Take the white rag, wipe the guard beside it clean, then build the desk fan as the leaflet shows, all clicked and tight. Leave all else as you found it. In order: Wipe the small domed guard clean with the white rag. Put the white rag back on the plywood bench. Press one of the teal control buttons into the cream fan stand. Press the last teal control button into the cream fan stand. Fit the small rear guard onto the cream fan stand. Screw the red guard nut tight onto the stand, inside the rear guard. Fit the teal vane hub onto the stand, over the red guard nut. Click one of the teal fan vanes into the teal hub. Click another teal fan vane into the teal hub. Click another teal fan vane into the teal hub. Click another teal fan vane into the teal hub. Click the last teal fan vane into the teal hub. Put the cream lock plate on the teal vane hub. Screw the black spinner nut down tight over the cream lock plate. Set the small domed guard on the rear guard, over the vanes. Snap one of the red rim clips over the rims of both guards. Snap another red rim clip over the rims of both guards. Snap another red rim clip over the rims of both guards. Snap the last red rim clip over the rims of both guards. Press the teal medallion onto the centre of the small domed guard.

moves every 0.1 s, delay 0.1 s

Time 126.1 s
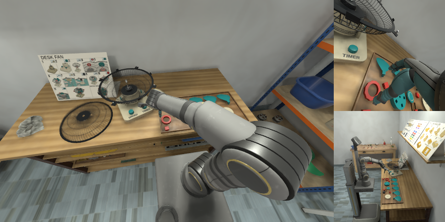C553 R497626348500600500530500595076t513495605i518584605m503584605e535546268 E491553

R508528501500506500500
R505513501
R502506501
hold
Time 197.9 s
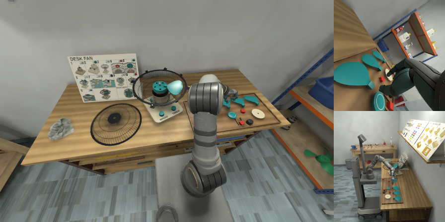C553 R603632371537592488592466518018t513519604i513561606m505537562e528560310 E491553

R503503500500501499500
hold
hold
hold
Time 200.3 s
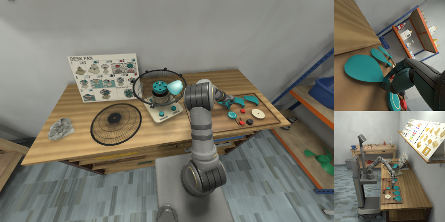C553 R604643372537592487592466518005t513526604i513550606m505537560e527566316 E491553

Ri503483493m500500497
hold
Rm500500497
hold
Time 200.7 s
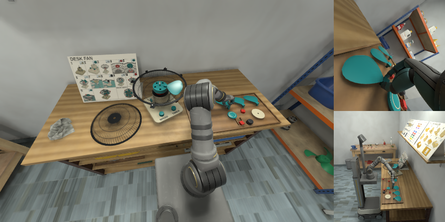C553 R604643372537592487592466518004t513527604i516549606m505537557e527566316 E491553

Rm500500497
R499496500
R495478500500498500500
R488457501500495501500t503516494m500501498
R476446501500489502500
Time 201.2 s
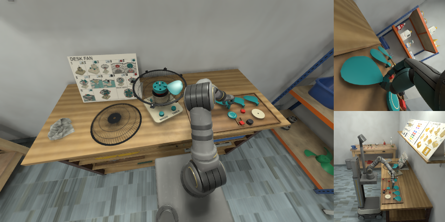C553 R603639372537592488592466519004t513527604i516549606m505537554e527562311 E491553

R466447501500485503500
R459450501500482504500
R457452501500481505500
R456452502500481505500
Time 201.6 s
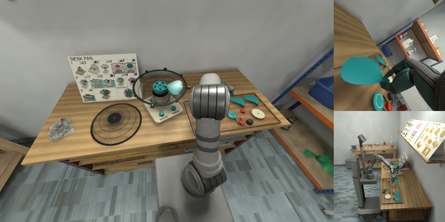C553 R591620373535594495588469536004t513527604i516549606m505538553e530550293 E491553

R456453502500481505500
R455453502500481504500t504516495
R455453502499480504500
R453457502499479505500
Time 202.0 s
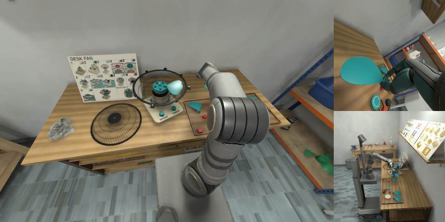C553 R574603374530595504578473556005t513527604i516549606m505538553e536546278 E491553

R451462503498479505500
R450472503498478505500
R450481503498478505500
R450489502498478505500
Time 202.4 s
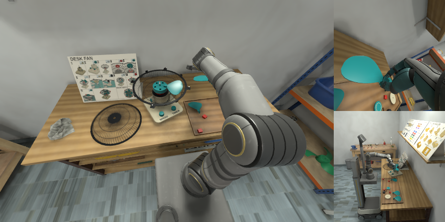C553 R556590375523597509562479576005t514527604i516549606m505538553e540546271 E491553

R450494502497478505500
R449497502497478505500
R449499503497478505500
R449499502497478504500t504517494
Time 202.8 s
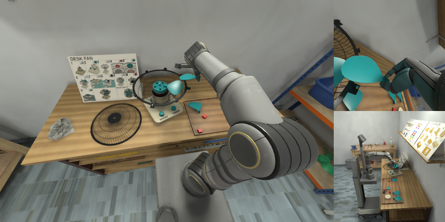C553 R537588376514598511539484591005t514527604i516549606m505538553e541546269 E491553

R449499502496478504500
R449499502496478504500
R449499503496478504500
R449499503496478503500
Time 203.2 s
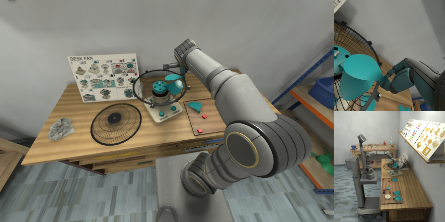C553 R518588376507599509514490599005t516527604i516549606m505538553e539546272 E491553

R450500502496478503500
R449500502495478503500
R449501502495478503500
R449505502495478502500
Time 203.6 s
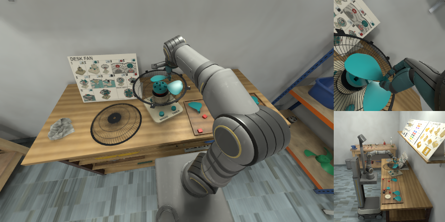C553 R500587377502600505486496599005t516527604i516549606m505538553e533546277 E491553

R453511502496480502500
R467516502497486501500
R484518501499492501500
R496514501
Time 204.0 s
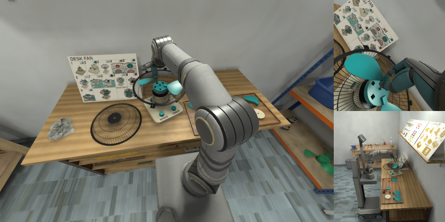C553 R484592377501600500465500594005t516527604i516549606m505538553e527547282 E491553

R500508500
hold
hold
hold
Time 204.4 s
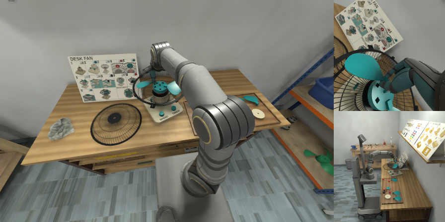C553 R483595377500600500463500593005t516527604i516549606m505538553e527547282 E491553

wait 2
R503503500503499506500
R505507499506498513500
R508510498508498517500
R508509498508498517500
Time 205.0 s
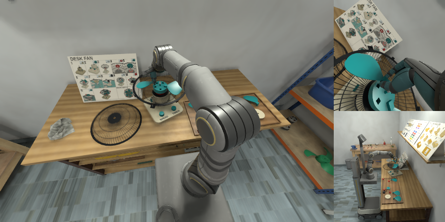C553 R484596377490599505462492592005t516527604i516549606m505538553e531546278 E491553

R506506500506499511500
hold
R501503501
R501504500
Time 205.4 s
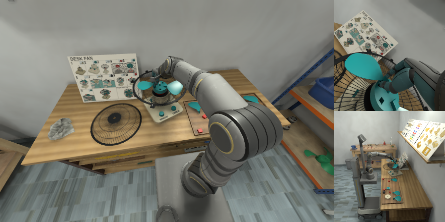C553 R485598377478597511463481591005t516527604i516549606m505538553e534546276 E491553

R501504500
R501503500
R503501499
R504501498
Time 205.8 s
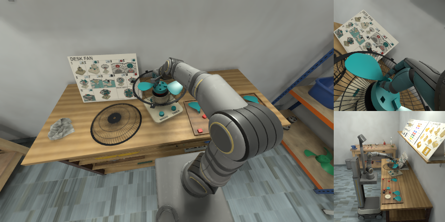C553 R485600377478597511463481591005t516527604i516549606m505538553e534546276 E491553

R504500499499500499500t501516494
R501501501498500496500
R497502503495500491500
R494503504493500487500
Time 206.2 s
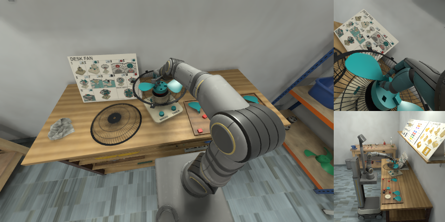C553 R486600376481598510462484591005t516527604i516549606m505538553e533546277 E491553

R494504504492500486500
R495504504494500488500
R497503502496500493500
hold
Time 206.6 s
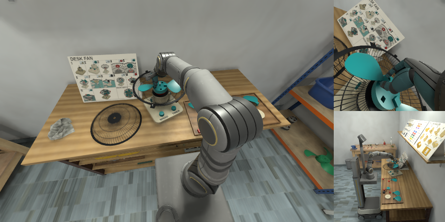C553 R485601377497600501461498592005t516527604i516549606m505538553e528547282 E491553

hold
hold
R500502501
R500505501
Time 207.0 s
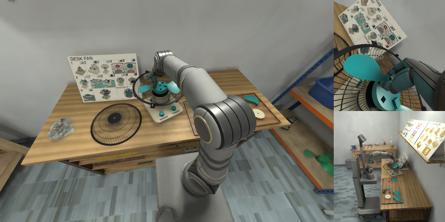C553 R484601377498600500460499592005t516527604i516549606m505538553e528547282 E491553

R500506501
R500505501
R501503501
R501502501t501512497i500486495
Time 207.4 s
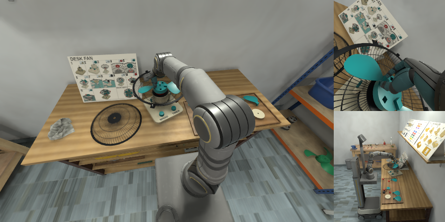C553 R484603377498600500460499592005t516527604i516549606m505538553e527547282 E491553

Rt500504499i499496499
Rt500499500i500501500
Rt500499500i501501500
Rt500498500i501502500
